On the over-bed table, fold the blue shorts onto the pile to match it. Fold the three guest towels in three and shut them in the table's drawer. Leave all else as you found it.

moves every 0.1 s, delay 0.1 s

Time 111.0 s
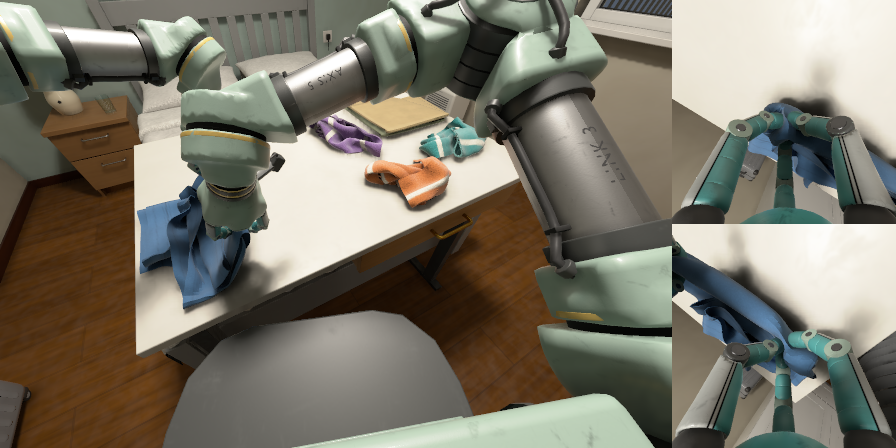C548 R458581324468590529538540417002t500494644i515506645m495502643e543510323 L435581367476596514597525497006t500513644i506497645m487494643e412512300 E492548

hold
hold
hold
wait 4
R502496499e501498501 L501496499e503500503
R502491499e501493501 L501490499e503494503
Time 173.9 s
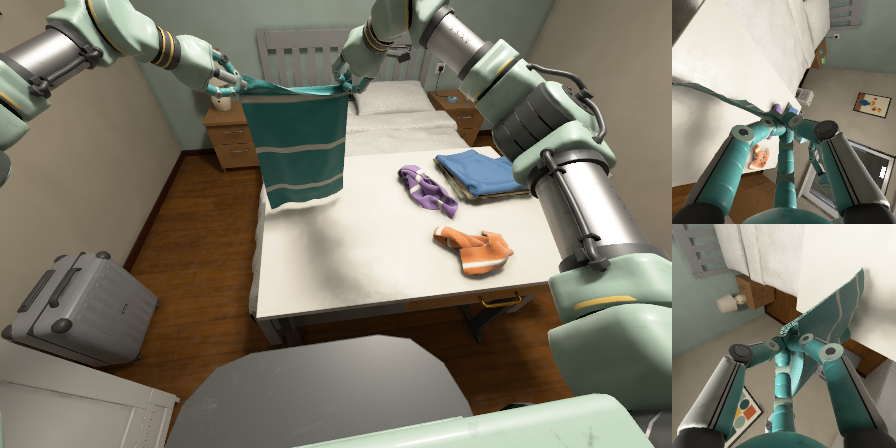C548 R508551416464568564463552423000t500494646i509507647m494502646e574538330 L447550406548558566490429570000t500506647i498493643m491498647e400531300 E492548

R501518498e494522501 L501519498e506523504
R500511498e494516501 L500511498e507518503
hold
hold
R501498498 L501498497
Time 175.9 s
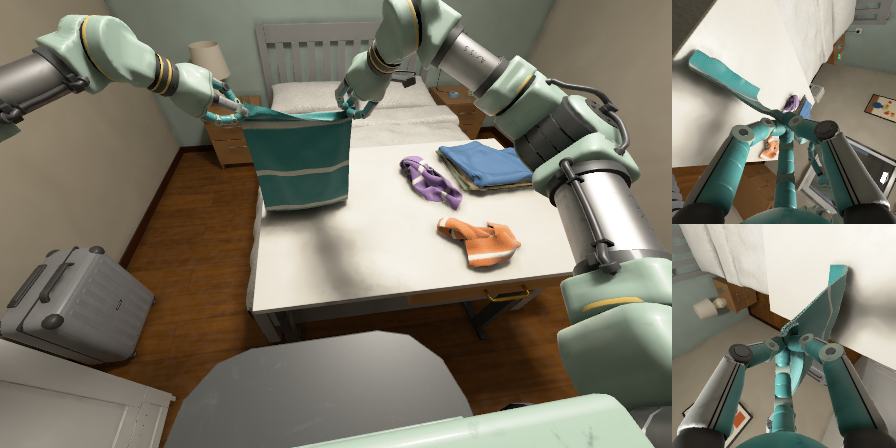C548 R510561400465576555463543417000t500494646i509507647m494502646e584542328 L449561390549565558488439578000t500506647i498493643m491499647e390533292 E492548

R504518473495500499500 L504518473495501499500
R504518473495500500500 L504518472495500499500
R504518473494500499500 L504518473495500499500
R504518474495500499500 L504518473495500500500
R504518474495500499500 L504518473495500500500
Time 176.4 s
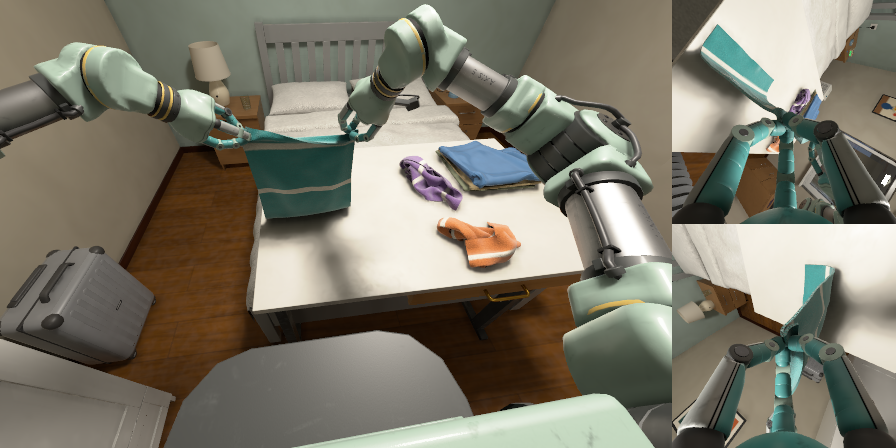C548 R512569388466580549463537414000t500494646i509507647m494502646e590545327 L450569379550568553487445582000t500506647i498493643m491499647e384535287 E492548

R504518473495500499500 L504518473495500500500
R504518473495500500500 L504518473495500499500
R504518473494500499500 L504518473495500499500e493503492
R504519473494500499500 L504518473495500499500e493503492
R504518474495500499500 L504517473495501499500e494504493
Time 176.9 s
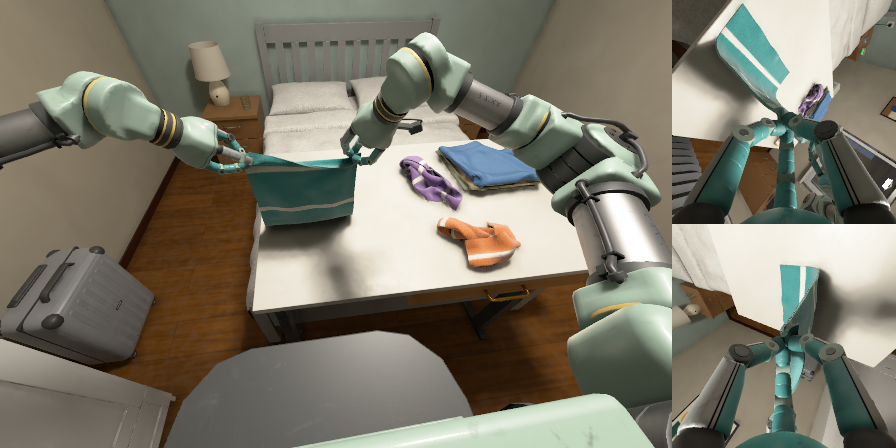C548 R514578377467584543464531412000t500494646i509507647m494502646e595549325 L452578368551571548487451586000t500506647i497494643m491499647e379537283 E492548

R504518474495499500500 L504517473495501499500e494509494
R504519474495500500500 L504518473495501499500e494510494
R505518474495500499500 L504519473495500500500e495509495
R504518473495500499500 L504519474495500500500e495506494
R504518473495500499500 L504519474494500500500
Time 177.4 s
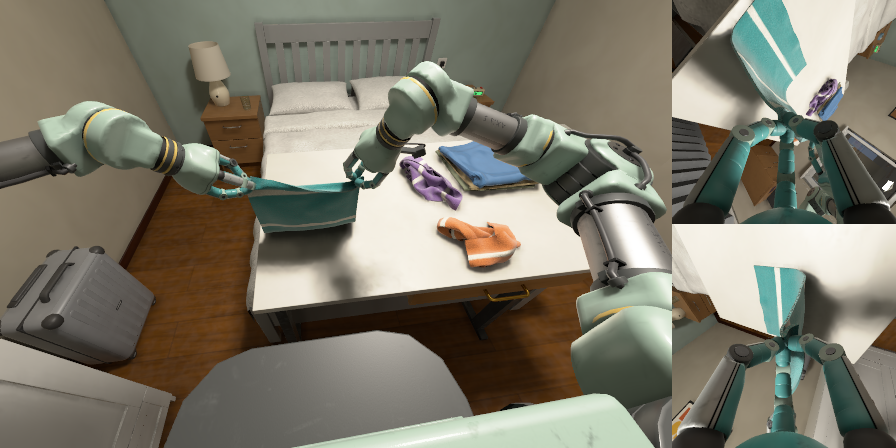C548 R515587366468588536464524410000t500494646i509508647m494502646e599554323 L454587357552574543487458590000t500506647i497494643m491499647e376540279 E492548

R504519473494500499500 L504519474494500499500
R504518474494500499500 L504518473494500499500
R504518474494500499500 L504518473495500499500
R504519474495500500500 L504518473495501499500
R504519474495500499500 L504518474495500499500
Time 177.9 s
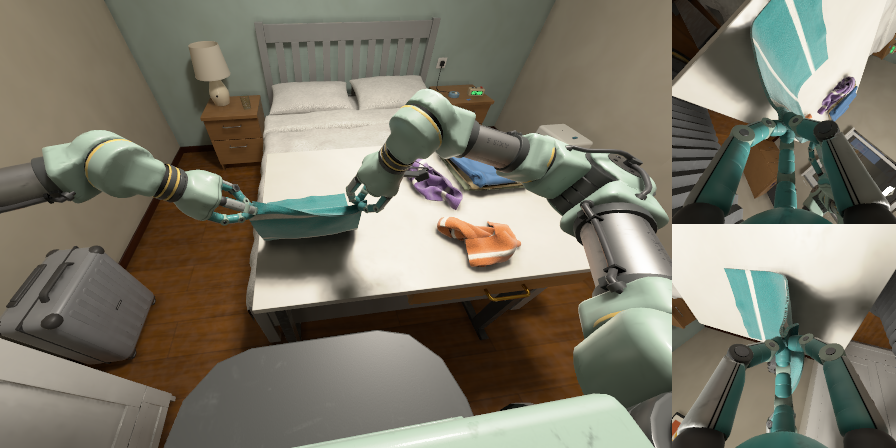C548 R517595355469591529464517408000t500494646i509508647m495502646e601558321 L455595345553577536486466593000t500506647i497494643m491500647e373542275 E492548

R504519474495500499500 L504519474495500499500
R504518474494499499500 L504519474494500500500
R504519474494500500500 L504519474494501500500
R504519474494500500500 L504519474494500500500
R504519474495500499500 L504519474495500499500
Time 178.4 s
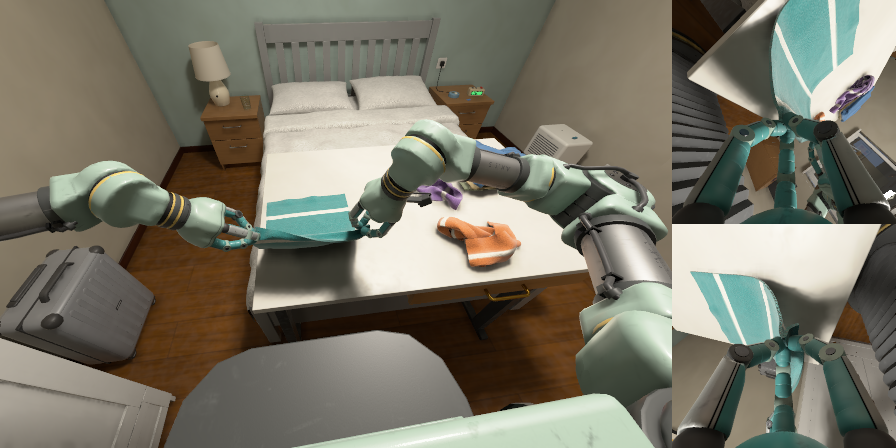C548 R519604343470593521465510407000t500494646i509508647m495502646e604563319 L457604334553579530486474595000t500506647i497494643m491499647e371546273 E492548

R504519474495500499500 L504519474495500499500
R504519474495500499500 L504519474495500499500
R504519474494500499500 L504519474495500499500
R504518476495500499500 L504518474495500499500e499507497
R503515479495500499500 L503515478496500500500
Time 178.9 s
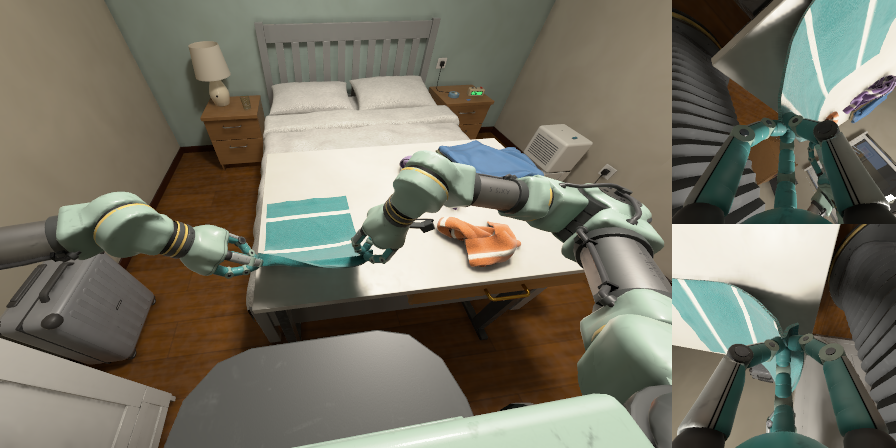C548 R520613332471595514465503407000t500494646i509508647m495502646e606569317 L459613323555580524485481597000t500506647i497494643m491500647e370551270 E492548

R503512483 L503511483496500500500
L501507490
R501502495499499500500
hold
R500499499
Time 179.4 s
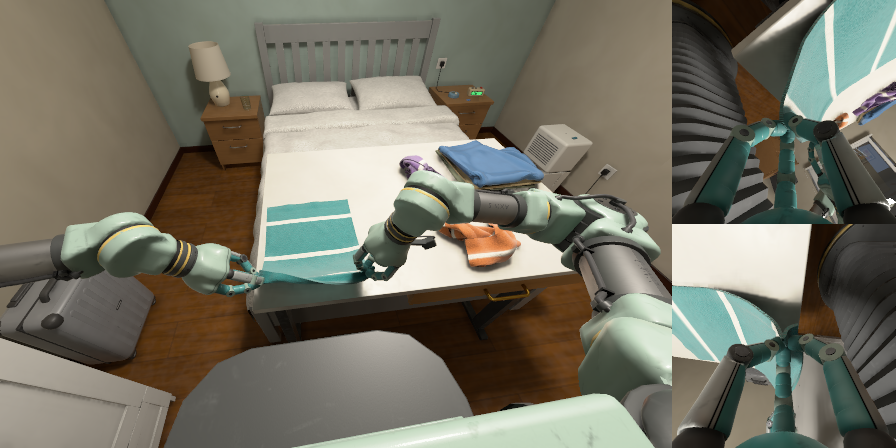C548 R521618326472596510465499406000t500494646i509508647m495502646e607572315 L459618317555581520485486598000t500506647i497494642m491500647e369553269 E492548

hold
hold
hold
R501499499
R501500500 L501499500
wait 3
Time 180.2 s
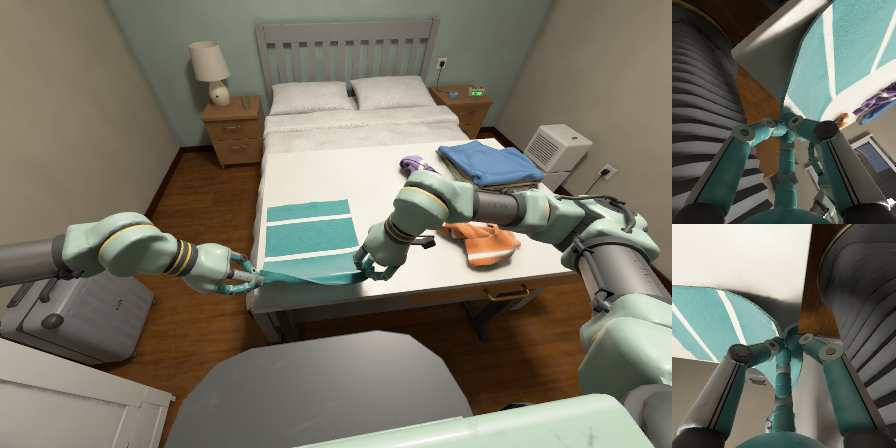C548 R521618326472596509465499406000t500494646i509508647m495502646e607572315 L460618317555581520485486598000t500506647i497494642m491500647e369553269 E492548

hold
R500499503499500500500 L499499503499500500500
R499499508497500500500 L499500508497500501500
R498500515495500499500 L498501515495500501500
R498502521493501499500 L498502520493501502500
R498503523492501499500 L497503523492500502500
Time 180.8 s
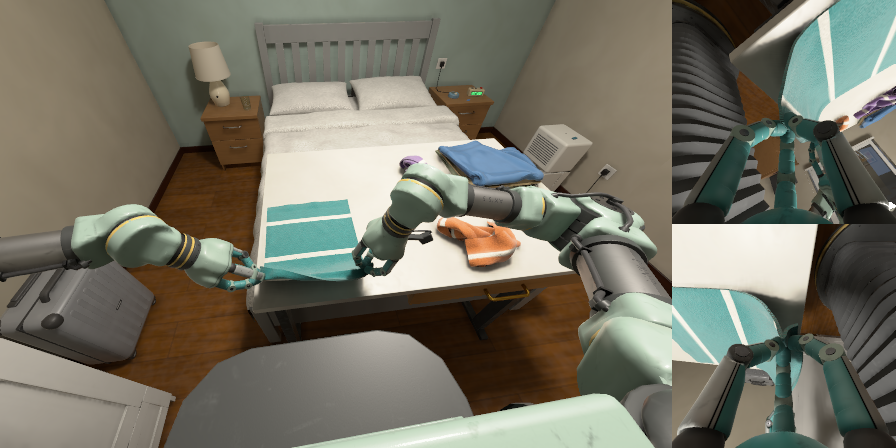C548 R521618330473596505465495406000t500494646i509508647m495502646e606572316 L459619321554582517485490598000t500506647i497494642m491500647e371552272 E492548

R498504524492500499500 L497504524491500502500
R497504523493500499500 L498504523491500502500
R497505522493500498500 L498505522491500502500
R498506522492500498500 L497506521492500502500
R498507522492500498500 L497507521492500502500
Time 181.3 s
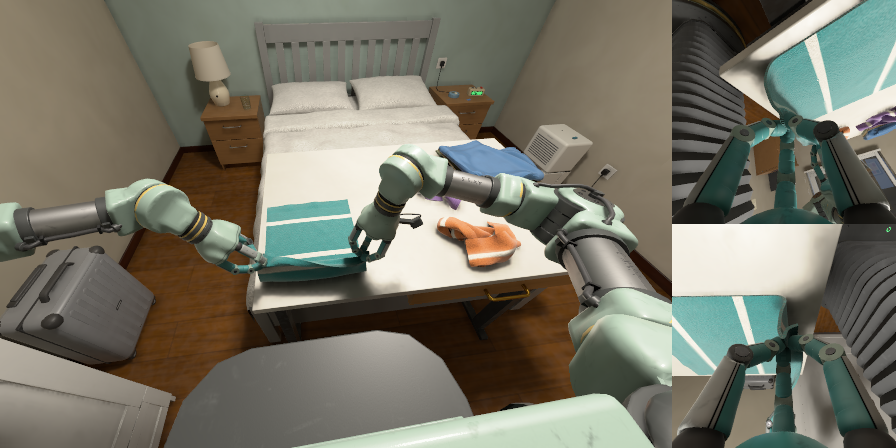C548 R519621340475597494465485408000t500494646i509508647m495502646e601571319 L458621331552585505486503599000t500506647i497494642m491500647e377552280 E492548

R498508521492500499500 L497507521491500502500
R497508520492500499500 L498508521491500501500
R498510520492500499500 L498510520491500501500
R498511520492500499500 L498512519491501501500
R498513520492500499500 L497513519491501501500
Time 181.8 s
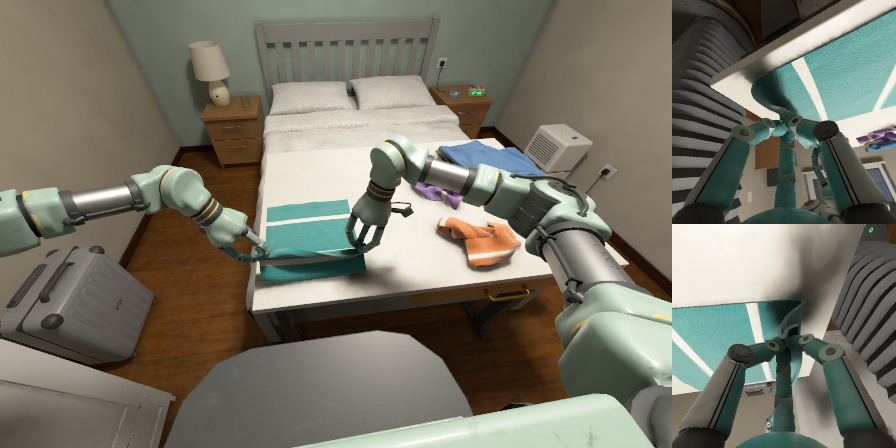C548 R518625349476595481465473410000t500494646i509508647m495502646e593571323 L456625340551586493486516598000t500506647i497494642m491500647e384554289 E492548

R498513519491500498500 L497513519491500501500
R498514519491500498500 L497514519491500501500
R497514519492500498500 L498514519491500502500
R498514519492501499500 L498514518491501501500
R498514519492500499500 L498513518492501502500
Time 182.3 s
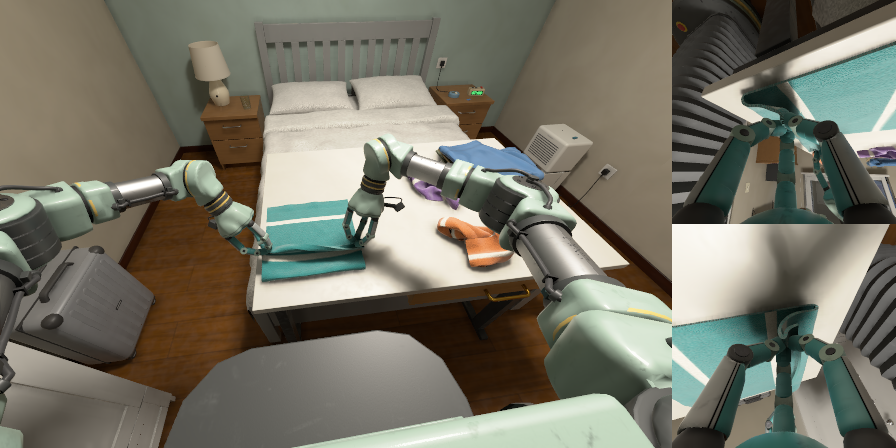C548 R517632358479592468464462415000t500494646i509508647m495503646e582571327 L455632348549585481487530595000t500506647i497494642m491500647e395558298 E492548

R498514518492500499500 L497513518492501501500
R498513518493500498500 L498513518492500502500
R498511515494500498500 L498512515493500501500
R499507511495500499500 L499508510495500501500
R500503505 L499504504
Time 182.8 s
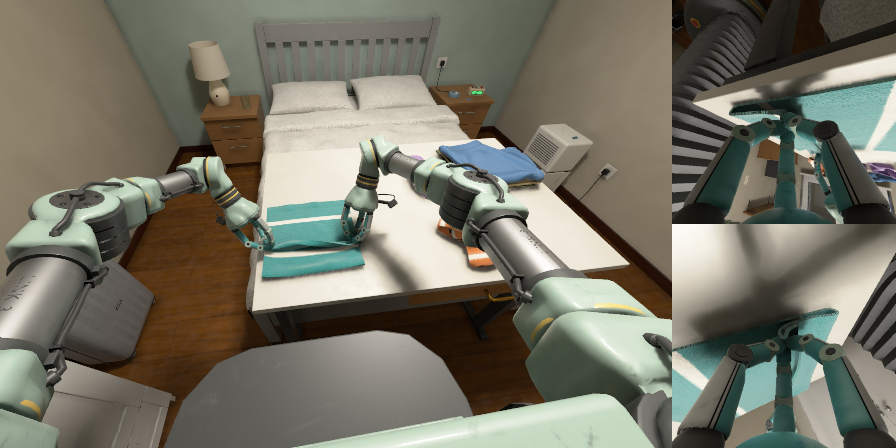C548 R515638365480588457463453420000t500494646i509508647m495503646e563571330 L454638356548582470487541590000t500506647i497494642m491500647e413564307 E492548

L500500500499500501500
R501499497
hold
hold
hold
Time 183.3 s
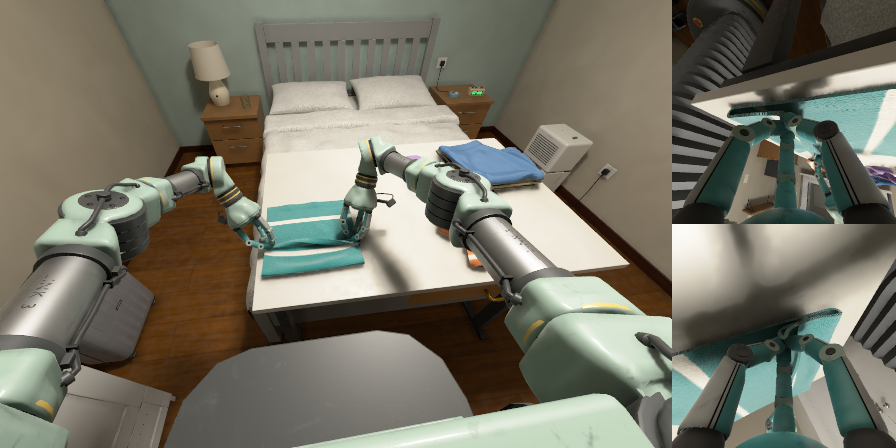C548 R515639367480587456463452421000t500494646i509508647m495503646e557571330 L454639358548582469487542590000t500506647i497494642m491500647e418566309 E492548

hold
R501498497 L500498497i477518476
R501498497501500500500t500520485i471481475m525486477 Lt500477483i482515481m530513475
R501498498t500502495i489491490m507496492 L500497498501500501500t500496494i500504496m511502491
R501498499502500500500t500485500i508502498m488507500 L500497499t500514499i519493503m492491498
R501498499t500482501i513506500m483511502 L499497500t500520500i524490505m487488500
R500497499502500500500t500480502i515507501m480513503 L499497500501500501500t500519500i527490506m486487501
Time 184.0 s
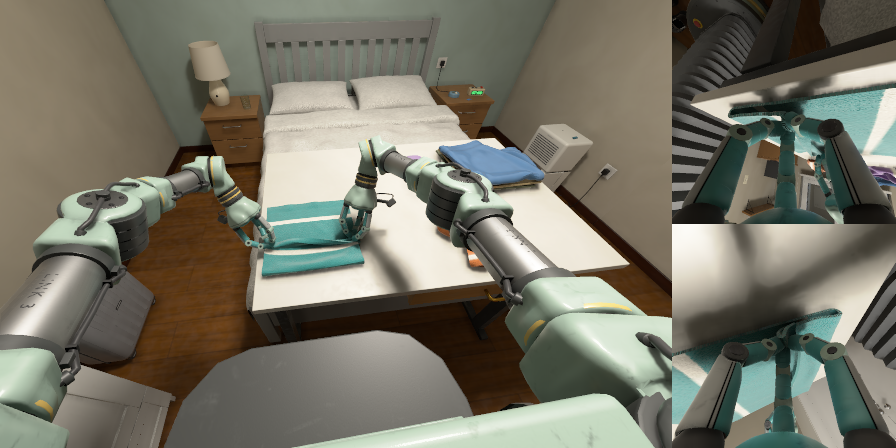C548 R515639367480588457463452420003t500491644i510507646m493502643e557571330 L454639358547583469487541590004t500511646i499492641m488499645e418566309 E492548

R500497499502500500500t500490501i510505501m488508502 L501497499502501501500t500511501i515497503m491492502
R500497499t500497500i503502500m496503500 L501497499t500502501i506501501m497497501
R501498499502500500500m501500500 L500497499502500501500t500498500
R500498499t500504499i495497498m506497498 L500498499502500501500t500498500i499501500m501501500
R500498498502500500500t500510497i487493495m513492495
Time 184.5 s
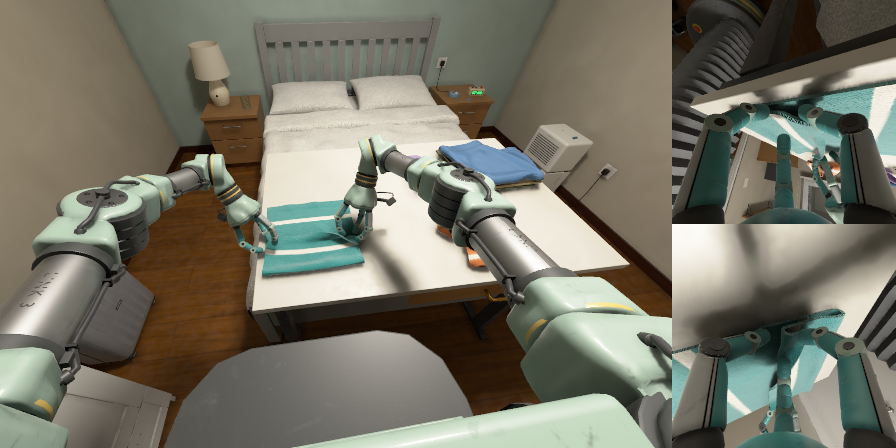C548 R515639368480589459463455419038t500473646i523513646m476514646e558570330 L453639359546584470487539591038t500527647i524486647m477486647e419565310 E492548

R500498498t500515494i481489491m519489491 L500498498501500501500
Rt500497501i504502502m496502502
hold
R500498497t500490504
hold
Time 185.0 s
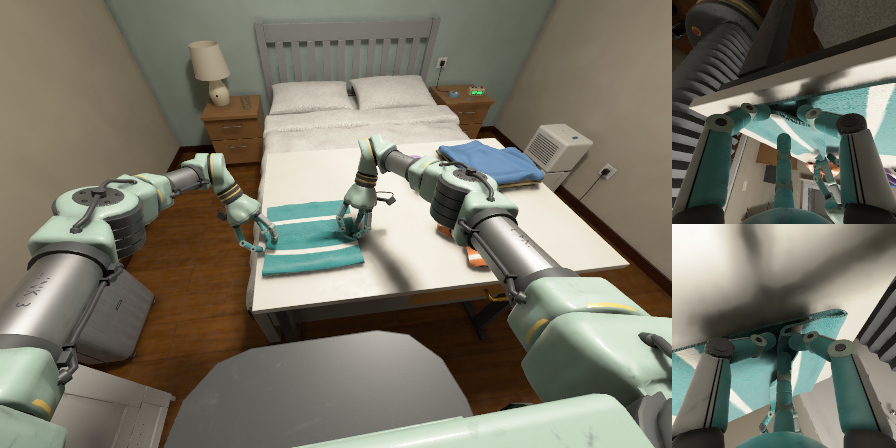C548 R515639369480590460463456418025t500478645i517510644m483510645e559570330 L453638360545585472486538592036t500526647i523487647m477487647e418564309 E492548

hold
hold
hold
R501498496 L501498496
L501498495
R501498496
